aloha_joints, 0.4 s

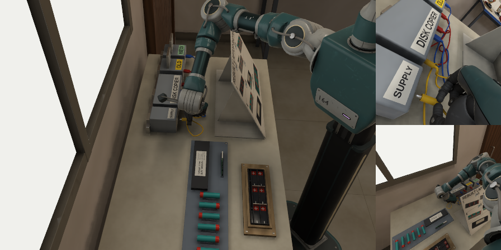R joints 28 81 -67 115 -120 97 -2, 263 -426 37, 2 -2 -100, -74 -68 -1, 0, tips 17 37 106, 19 53 108, 6 45 63, -11 42 56, -22 42 51. Torso joints 740. Base. Camera 826 384 1012, -39 -58 -71, -83 56 1
[0.497, 1.407, -1.172, 2.006, -2.094, 1.691, -0.030, 0.00, 0.017, 0.037, 0.106, 0.019, 0.053, 0.108, 0.006, 0.045, 0.063, -0.011, 0.042, 0.056, -0.022, 0.042, 0.051, 0.740, 0.000, 0.000, 0.000]

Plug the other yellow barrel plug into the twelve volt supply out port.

[0.499, 1.392, -1.171, 1.967, -2.095, 1.684, -0.047, 0.00, 0.018, 0.044, 0.103, 0.020, 0.046, 0.104, 0.006, 0.045, 0.063, -0.011, 0.043, 0.056, -0.021, 0.041, 0.052, 0.741, 0.000, 0.000, 0.000]
